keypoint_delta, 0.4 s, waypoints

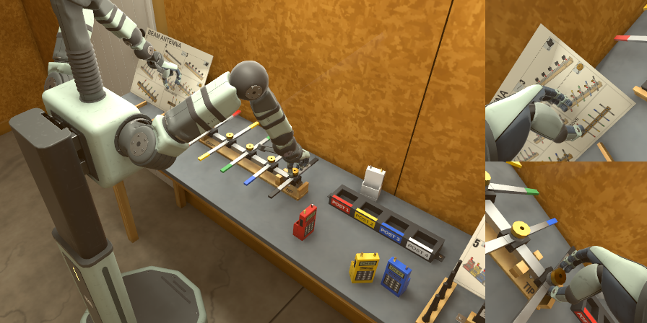R 158 937 1050, 0 100 -1, 62 0 78, 36, tips 13 15 105, 20 64 106, 6 64 105, -8 34 55. L -296 864 1499, -1 100 -1, -68 -1 -74, 37, tips 13 -14 104, 20 -64 106, 5 -64 105, -9 -34 56. Base. Camera 1031, -1 65 76, 100 2 0

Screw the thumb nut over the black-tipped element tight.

R500500501549500486454500517t500499500i500500500m500500501r500500500 L500500500503500504497500497t500500500i500499500m500500500r500500500 B500500500
